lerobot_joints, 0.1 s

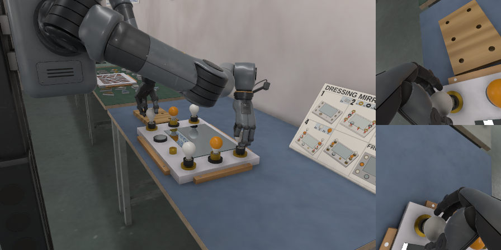R joints 55 32 -61 79 63 -100 160, 604 -117 105, 6 40 -91, -32 -86 -40, 53, tips 16 10 123, 27 80 125, 6 79 125, -13 40 64. L joints 112 65 -147 133 84 -50 -172, 394 260 110, 9 -34 -94, 38 -86 35, 52, tips 16 -11 124, 27 -80 125, 6 -80 125, -13 -40 63. Torso joints 740. Base. Camera 19 -869 507, 41 84 -36, 90 -44 1
{"right_j1.pos": 55.4, "right_j2.pos": 32.2, "right_j3.pos": -60.5, "right_j4.pos": 78.6, "right_j5.pos": 63.3, "right_j6.pos": -99.9, "right_j7.pos": 160.1, "right_grip.pos": 55, "right_thumb_x.pos": 16.3, "right_thumb_y.pos": 10.2, "right_thumb_z.pos": 123.5, "right_index_x.pos": 26.6, "right_index_y.pos": 80.0, "right_index_z.pos": 124.9, "right_middle_x.pos": 5.6, "right_middle_y.pos": 78.9, "right_middle_z.pos": 124.8, "right_ring_x.pos": -13.2, "right_ring_y.pos": 40.3, "right_ring_z.pos": 64.1, "left_j1.pos": 111.9, "left_j2.pos": 65.0, "left_j3.pos": -146.7, "left_j4.pos": 133.4, "left_j5.pos": 83.8, "left_j6.pos": -49.8, "left_j7.pos": -172.1, "left_grip.pos": 54, "left_thumb_x.pos": 16.4, "left_thumb_y.pos": -11.4, "left_thumb_z.pos": 123.6, "left_index_x.pos": 26.5, "left_index_y.pos": -79.9, "left_index_z.pos": 124.9, "left_middle_x.pos": 5.6, "left_middle_y.pos": -80.2, "left_middle_z.pos": 125.2, "left_ring_x.pos": -13.2, "left_ring_y.pos": -40.4, "left_ring_z.pos": 62.7, "t1.pos": 739.7, "forward.pos": 0.0, "left.pos": 0.0, "turn_left.pos": 0.0}

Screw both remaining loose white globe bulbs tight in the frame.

{"right_j1.pos": 56.6, "right_j2.pos": 33.9, "right_j3.pos": -63.8, "right_j4.pos": 80.0, "right_j5.pos": 61.1, "right_j6.pos": -97.0, "right_j7.pos": 141.9, "right_grip.pos": 56, "right_thumb_x.pos": 16.3, "right_thumb_y.pos": 11.0, "right_thumb_z.pos": 123.5, "right_index_x.pos": 26.9, "right_index_y.pos": 82.0, "right_index_z.pos": 124.9, "right_middle_x.pos": 5.6, "right_middle_y.pos": 81.3, "right_middle_z.pos": 124.7, "right_ring_x.pos": -13.2, "right_ring_y.pos": 40.3, "right_ring_z.pos": 66.4, "left_j1.pos": 112.1, "left_j2.pos": 65.4, "left_j3.pos": -146.9, "left_j4.pos": 133.8, "left_j5.pos": 83.2, "left_j6.pos": -49.5, "left_j7.pos": -171.9, "left_grip.pos": 56, "left_thumb_x.pos": 16.5, "left_thumb_y.pos": -11.7, "left_thumb_z.pos": 123.6, "left_index_x.pos": 27.0, "left_index_y.pos": -80.6, "left_index_z.pos": 124.9, "left_middle_x.pos": 5.6, "left_middle_y.pos": -81.8, "left_middle_z.pos": 124.7, "left_ring_x.pos": -13.2, "left_ring_y.pos": -40.4, "left_ring_z.pos": 65.4, "t1.pos": 739.7, "forward.pos": 0.0, "left.pos": 0.0, "turn_left.pos": 0.0}
